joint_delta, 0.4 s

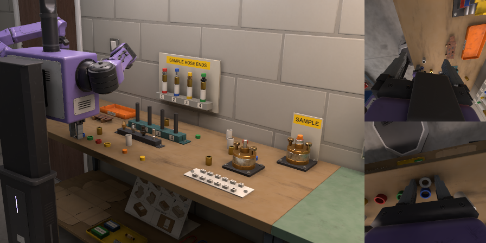R joints 103 -20 58 94 -61 -62 132, 281 147 12, 0 0 -100, 15 99 0, 46. L joints 153 78 45 111 61 129 -133, 419 387 307, 0 0 -100, 89 -46 0, 94. Torso joints 779. Base. Camera -957 -1215 646, 81 50 -30, 53 -85 2

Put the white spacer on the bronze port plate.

R500500500499501500499454 B500500500
